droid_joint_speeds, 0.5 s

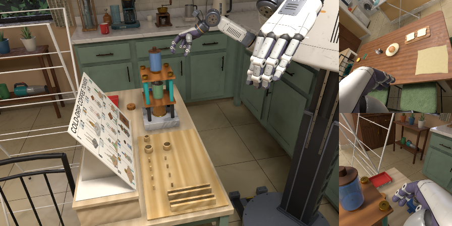R joints -39 13 81 127 48 -73 49, 171 -633 354, 55 4 -83, 8 -100 1, 69, tips 15 5 124, 23 89 125, 7 89 126, -10 40 66, -21 39 59. L joints 99 29 -74 108 67 -98 74, 539 57 562, 0 0 -100, -100 0 0, 96, tips 15 12 123, 21 -106 124, 4 -106 125, -13 -107 122, -28 -104 102. Torso joints 870. Base. Camera 999 305 773, -53 -67 -52, -76 64 -5

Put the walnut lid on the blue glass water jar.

[-0.08, -0.48, -0.02, -0.03, 0.29, 0.53, -0.20, 0.28, 0.000, 0.000, 0.000, 0.000, 0.000, 0.000, 0.000, 0.000, 0.000, 0.000, 0.000, 0.000, 0.000, 0.000, 0.000, 0.00, -0.01, 0.00, 0.00, 0.00, 0.00, 0.00, 0.00, 0.000, 0.000, 0.000, 0.000, 0.000, 0.000, 0.000, 0.000, 0.000, 0.000, 0.000, 0.000, 0.000, 0.000, 0.000, 0.001, 0.000, 0.000, 0.000]
